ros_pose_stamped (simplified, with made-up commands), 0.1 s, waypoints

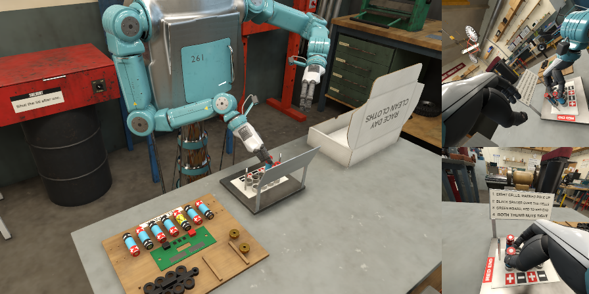R 411 21 944, 27 50 -82, 88 -47 0, 7, tips 17 31 124, 16 62 126, 7 44 63. L 415 165 1084, 23 -31 -92, -56 73 -39, 30, tips 15 -24 124, 24 -69 125, 6 -69 125. Base. Camera 994 -622 1557, -66 51 -55, 61 79 0
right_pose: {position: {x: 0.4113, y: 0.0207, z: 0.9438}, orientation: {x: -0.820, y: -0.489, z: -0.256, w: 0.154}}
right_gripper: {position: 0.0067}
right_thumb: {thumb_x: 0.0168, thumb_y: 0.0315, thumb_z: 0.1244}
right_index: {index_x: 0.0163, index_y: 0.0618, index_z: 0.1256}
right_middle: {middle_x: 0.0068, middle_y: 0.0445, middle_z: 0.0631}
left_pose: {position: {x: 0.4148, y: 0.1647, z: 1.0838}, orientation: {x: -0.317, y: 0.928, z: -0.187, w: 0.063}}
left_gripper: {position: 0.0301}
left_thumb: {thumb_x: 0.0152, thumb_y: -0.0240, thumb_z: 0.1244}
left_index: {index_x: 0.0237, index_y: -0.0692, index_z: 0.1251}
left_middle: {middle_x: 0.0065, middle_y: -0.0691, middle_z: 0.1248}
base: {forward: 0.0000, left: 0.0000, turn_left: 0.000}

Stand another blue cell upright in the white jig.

right_pose: {position: {x: 0.4113, y: 0.0196, z: 0.9444}, orientation: {x: -0.819, y: -0.491, z: -0.256, w: 0.154}}
right_gripper: {position: 0.0090}
right_thumb: {thumb_x: 0.0167, thumb_y: 0.0293, thumb_z: 0.1244}
right_index: {index_x: 0.0165, index_y: 0.0626, index_z: 0.1256}
left_pose: {position: {x: 0.4152, y: 0.1643, z: 1.0850}, orientation: {x: -0.321, y: 0.926, z: -0.190, w: 0.065}}
left_gripper: {position: 0.0294}
left_thumb: {thumb_x: 0.0154, thumb_y: -0.0244, thumb_z: 0.1239}
left_index: {index_x: 0.0236, index_y: -0.0693, index_z: 0.1250}
left_middle: {middle_x: 0.0064, middle_y: -0.0683, middle_z: 0.1249}
base: {forward: 0.0001, left: 0.0004, turn_left: 0.000}
